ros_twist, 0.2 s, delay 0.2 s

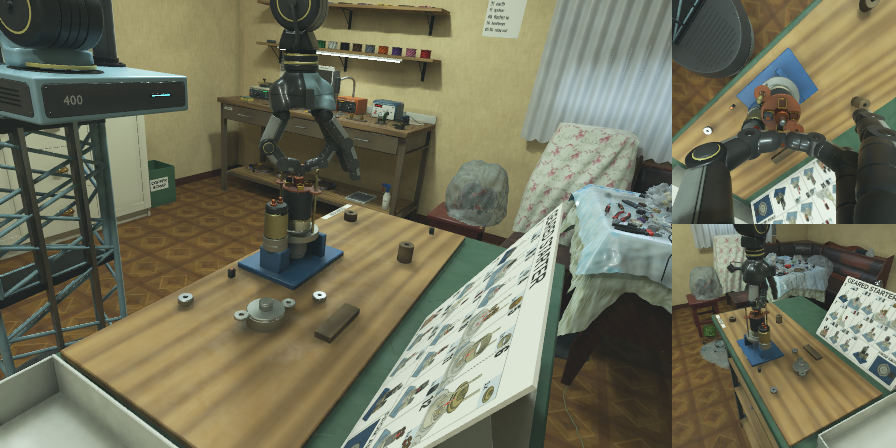R 563 106 218, 7 5 -100, 75 66 8, 4, tips 0 -16 157, 30 98 176, 0 11 159, -30 94 176. Base. Camera 913 -564 426, -35 86 -38, 91 41 10

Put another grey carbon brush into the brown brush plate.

twist: {linear: {x: 0.002, y: 0.001, z: -0.018}, angular: {x: 0.00, y: 0.00, z: 0.00}}
gripper: {position: 0.000}
thumb: {thumb_x: 0.000, thumb_y: 0.008, thumb_z: 0.000}
index: {index_x: 0.000, index_y: 0.000, index_z: 0.000}
middle: {middle_x: 0.000, middle_y: 0.004, middle_z: 0.005}
ring: {ring_x: 0.000, ring_y: 0.000, ring_z: 0.000}
cmd_vel: {linear: {x: 0.000, y: 0.000}, angular: {z: 0.00}}
